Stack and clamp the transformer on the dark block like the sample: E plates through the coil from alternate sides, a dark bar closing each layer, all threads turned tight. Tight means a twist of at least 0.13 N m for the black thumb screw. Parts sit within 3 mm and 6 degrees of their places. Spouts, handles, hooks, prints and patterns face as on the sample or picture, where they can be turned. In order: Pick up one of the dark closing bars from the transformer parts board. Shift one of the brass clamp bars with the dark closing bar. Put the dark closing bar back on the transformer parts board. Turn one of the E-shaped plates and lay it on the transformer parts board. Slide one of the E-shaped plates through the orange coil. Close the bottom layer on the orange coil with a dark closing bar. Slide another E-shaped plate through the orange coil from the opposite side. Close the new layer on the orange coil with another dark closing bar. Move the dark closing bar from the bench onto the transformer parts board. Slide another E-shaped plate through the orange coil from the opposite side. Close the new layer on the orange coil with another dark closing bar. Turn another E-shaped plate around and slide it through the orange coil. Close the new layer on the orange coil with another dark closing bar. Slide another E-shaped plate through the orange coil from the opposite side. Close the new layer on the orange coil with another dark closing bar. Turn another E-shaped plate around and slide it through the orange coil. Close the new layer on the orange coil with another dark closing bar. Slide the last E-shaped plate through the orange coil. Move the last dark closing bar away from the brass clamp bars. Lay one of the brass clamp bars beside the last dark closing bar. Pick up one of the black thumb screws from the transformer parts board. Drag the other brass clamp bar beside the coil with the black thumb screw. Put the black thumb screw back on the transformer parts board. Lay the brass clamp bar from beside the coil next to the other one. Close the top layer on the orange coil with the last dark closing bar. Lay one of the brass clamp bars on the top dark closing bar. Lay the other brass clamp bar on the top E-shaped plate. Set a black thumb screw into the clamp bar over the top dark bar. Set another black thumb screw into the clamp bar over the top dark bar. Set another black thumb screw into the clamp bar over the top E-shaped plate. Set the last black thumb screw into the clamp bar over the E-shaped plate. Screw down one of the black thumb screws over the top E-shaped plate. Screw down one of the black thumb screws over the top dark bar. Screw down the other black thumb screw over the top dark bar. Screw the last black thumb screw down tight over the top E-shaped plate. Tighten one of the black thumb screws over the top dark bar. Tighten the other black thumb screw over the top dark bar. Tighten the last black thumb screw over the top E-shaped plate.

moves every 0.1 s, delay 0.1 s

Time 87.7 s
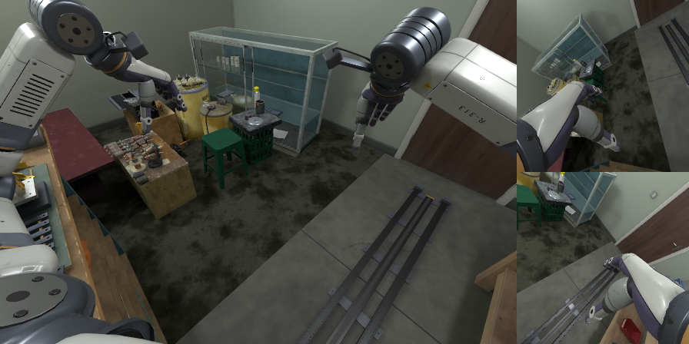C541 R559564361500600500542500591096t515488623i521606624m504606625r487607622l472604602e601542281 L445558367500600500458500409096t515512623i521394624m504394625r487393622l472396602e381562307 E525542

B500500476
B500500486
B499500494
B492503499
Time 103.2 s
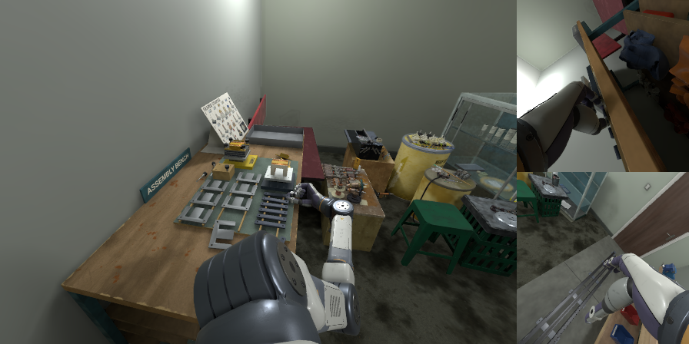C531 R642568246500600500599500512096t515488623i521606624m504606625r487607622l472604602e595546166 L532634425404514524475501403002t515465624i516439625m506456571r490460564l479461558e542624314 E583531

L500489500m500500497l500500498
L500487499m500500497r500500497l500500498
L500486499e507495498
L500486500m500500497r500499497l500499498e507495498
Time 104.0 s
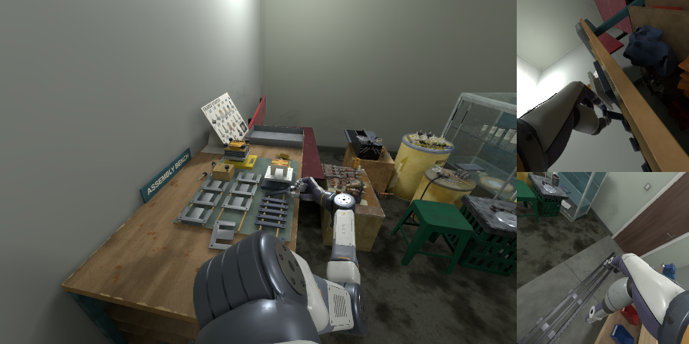C531 R642568246500600500599500512096t515488623i521606624m504606625r487607622l472604602e595546166 L532627425404514524475501403003t515465624i516439625m507456565r490459558l478459553e545622312 E583531

L500499500m500499499r500499499l500499499
L498493501t504469486i506531485
L497486501t504471487i506530486l500499499
L496479501t503471487r499499499
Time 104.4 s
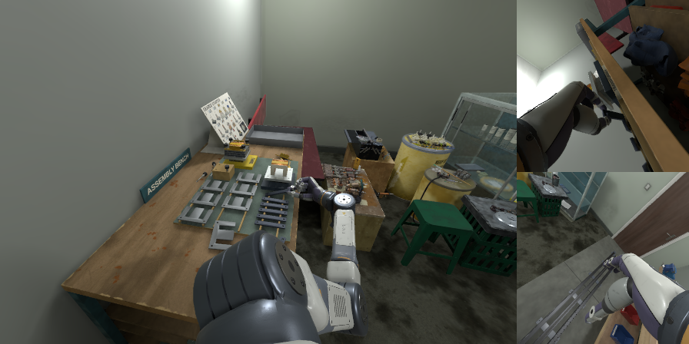C531 R642568246500600500599500512096t515488623i521606624m504606625r487607622l472604602e595546166 L532626425404514525475501403003t515465624i516439625m507455563r490458557l478459551e545622312 E583531

L497476500t503472488i505529487
L498476500
L500478500t503473488i505528487r500499500
L500485500
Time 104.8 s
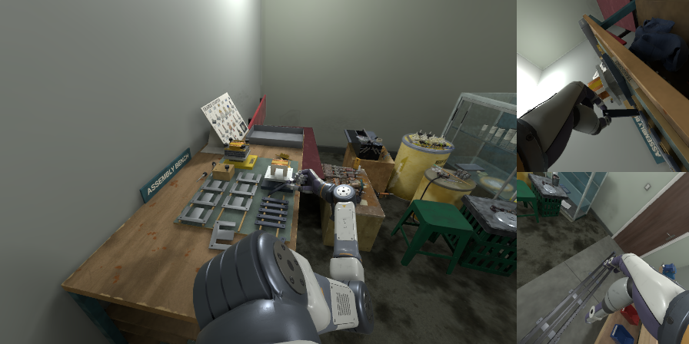C531 R642568246500600500599500512096t515488623i521606624m504606625r487607622l472604602e595546166 L530617425404514525475501403003t515465624i517439625m507455563r490458556l478458551e547620312 E583531

L500491500
hold
hold
hold
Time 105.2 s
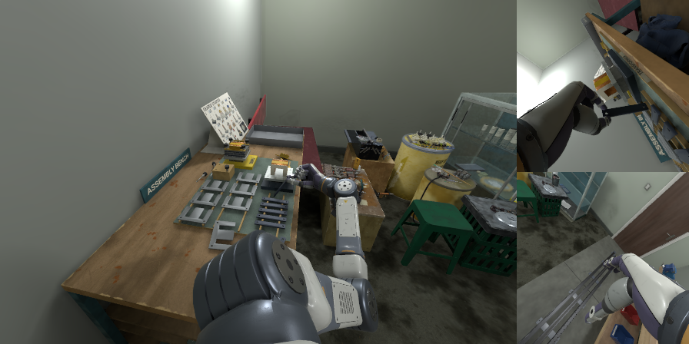C531 R642568246500600500599500512096t515488623i521606624m504606625r487607622l472604602e595546166 L530613425404514525475501403003t515465624i517439625m507455563r490457556l478458551e549619313 E583531

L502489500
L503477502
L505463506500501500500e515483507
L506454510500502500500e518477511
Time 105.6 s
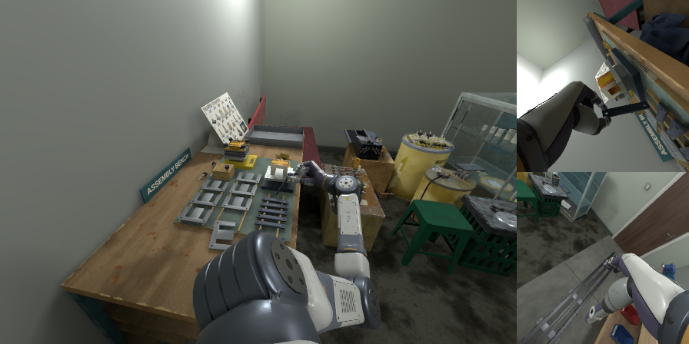C531 R642568246500600500599500512096t515488623i521606624m504606625r487607622l472604602e595546166 L531608425404514525475501403003t515465624i517439625m507455563r490457556l478458551e550618313 E583531

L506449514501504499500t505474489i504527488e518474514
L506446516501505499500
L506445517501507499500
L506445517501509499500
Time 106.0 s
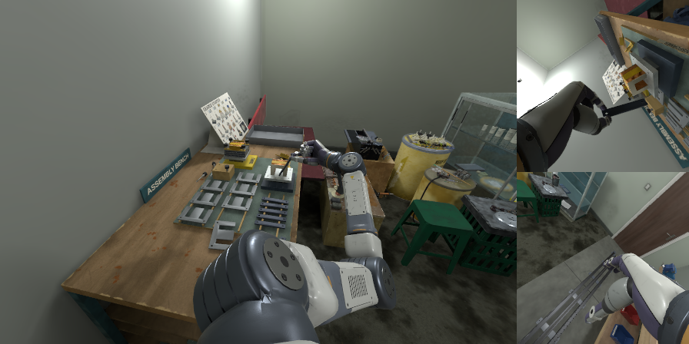C531 R642568246500600500599500512096t515488623i521606624m504606625r487607622l472604602e595546166 L534588431406515529471502404003t517465624i515439625m507455563r490457556l478458551e558607319 E583531

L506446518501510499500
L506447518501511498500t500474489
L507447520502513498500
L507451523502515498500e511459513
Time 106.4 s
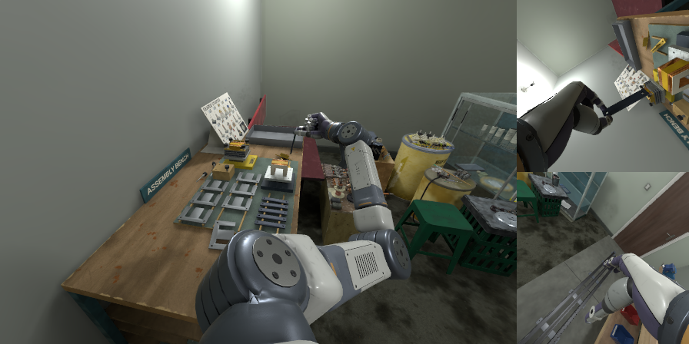C531 R642568246500600500599500512096t515488623i521606624m504606625r487607622l472604602e595546166 L537565439411517542458503409003t518465624i515439625m507455563r490457556l478458551e563593325 E583531

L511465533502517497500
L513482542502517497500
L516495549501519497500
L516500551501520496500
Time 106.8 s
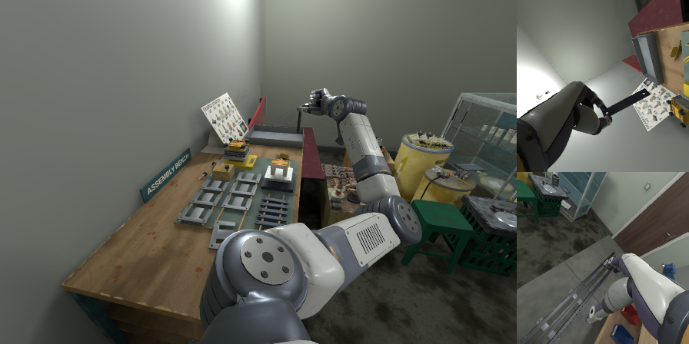C531 R642568246500600500599500512096t515488623i521606624m504606625r487607622l472604602e595546167 L541550453423519561439508421003t518465624i515439625m507455563r490457556l478458551e565578333 E583531

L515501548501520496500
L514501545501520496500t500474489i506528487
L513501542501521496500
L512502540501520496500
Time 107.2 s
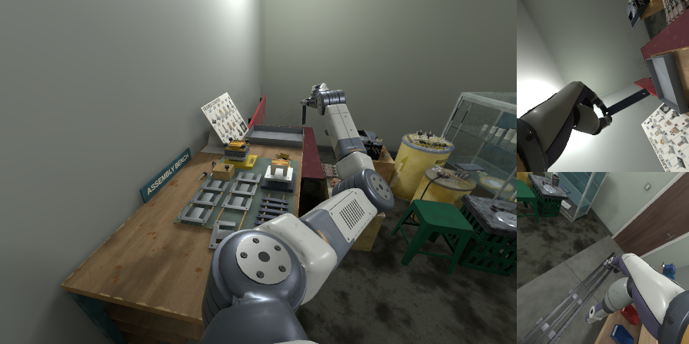C531 R642568246500600500599500512096t515488623i521606624m504606625r487607622l472604602e595546166 L548549474444521580420512441003t517465624i515439625m507455563r490457556l478458551e555571346 E583531

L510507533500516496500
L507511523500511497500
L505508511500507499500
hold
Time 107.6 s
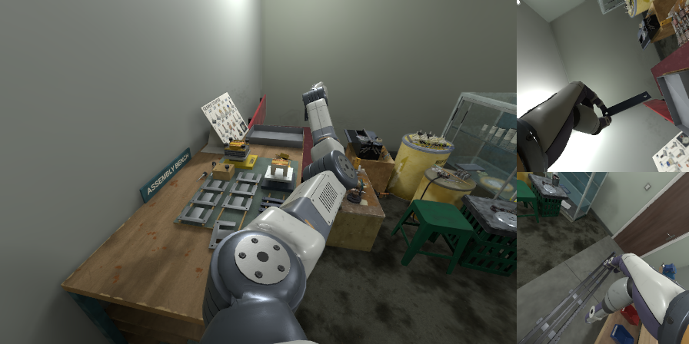C531 R642568246500600500599500512096t515488623i521606624m504606625r487607622l472604602e595546166 L553551488463523590410517459003t516465624i515439625m507455563r490457556l478458551e541566358 E583531

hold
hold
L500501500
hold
